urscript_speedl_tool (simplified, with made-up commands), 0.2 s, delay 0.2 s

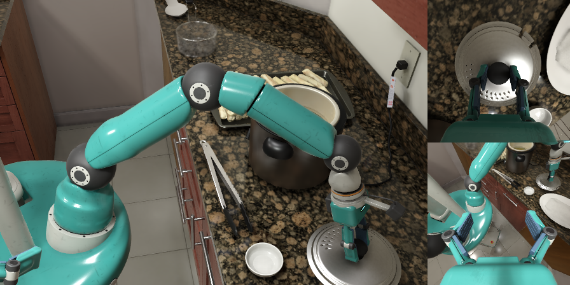R -257 475 347, 38 52 77, 90 0 -44, 96. L 317 789 567, 28 93 -24, -63 0 -77, 41. Camera 866, 1 66 75, 100 -2 0

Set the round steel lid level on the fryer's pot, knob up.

right: speedl(in_tool([0.000, 0.000, 0.000, 0.00, 0.00, 0.00]), a=5)
right: rq_move(0)
left: speedl(in_tool([0.011, -0.018, -0.088, 0.00, 0.00, 0.00]), a=5)
left: rq_move(171)
